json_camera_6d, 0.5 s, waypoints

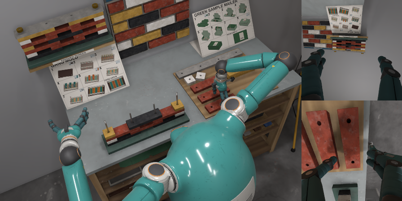R 385 -18 1723, 10 65 76, 38 68 -63, 72, tips 0 -45 145, 12 44 146, -12 44 146. L -338 69 1253, -25 -53 81, -96 28 -11, 126, tips 0 75 145, 12 -74 147, -12 -74 147. Base. Camera 1421, -10 -65 -76
{"right": {"position": [0.385, -0.018, 1.723], "rotation": [0.918, -0.353, 0.183, 0.385, 0.675, -0.629], "gripper": 0.072, "thumb": [0.000, -0.045, 0.145], "index": [0.012, 0.044, 0.146], "middle": [-0.012, 0.044, 0.146]}, "left": {"position": [-0.338, 0.069, 1.253], "rotation": [0.166, 0.799, 0.578, -0.955, 0.276, -0.108], "gripper": 0.126, "thumb": [0.000, 0.075, 0.145], "index": [0.012, -0.074, 0.147], "middle": [-0.012, -0.074, 0.147]}, "base": [0.000, 0.000, 0.000]}

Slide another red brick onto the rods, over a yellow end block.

{"right": {"position": [0.390, 0.011, 1.757], "rotation": [0.903, -0.378, 0.206, 0.419, 0.663, -0.621], "gripper": 0.058, "thumb": [0.000, -0.037, 0.145], "index": [0.012, 0.037, 0.146], "middle": [-0.012, 0.037, 0.146]}, "left": {"position": [-0.338, 0.069, 1.254], "rotation": [0.166, 0.799, 0.578, -0.955, 0.276, -0.108], "gripper": 0.126, "thumb": [0.000, 0.075, 0.145], "index": [0.012, -0.074, 0.147], "middle": [-0.012, -0.074, 0.147]}, "base": [0.000, 0.000, 0.000]}
